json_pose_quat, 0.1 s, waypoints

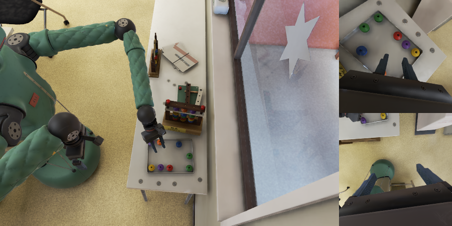R 470 -403 384, 0 0 -100, 0 -100 0, 110. L 752 -293 77, 25 -51 -82, -90 -44 0, 38. Base. Camera 731 -736 1221, 7 49 -87, 99 -10 3
{"right": {"position": [0.470, -0.403, 0.384], "rotation": [0.000, -1.000, 0.000, 0.001], "gripper": 0.110}, "left": {"position": [0.752, -0.293, 0.077], "rotation": [0.159, 0.810, -0.506, 0.251], "gripper": 0.038}, "base": [0.000, 0.000, 0.000]}

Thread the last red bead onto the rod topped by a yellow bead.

{"right": {"rotation": [0.001, -1.000, 0.000, 0.001]}, "left": {"position": [0.786, -0.359, 0.071], "rotation": [0.169, 0.791, -0.532, 0.250]}, "base": [0.000, 0.000, -0.001]}
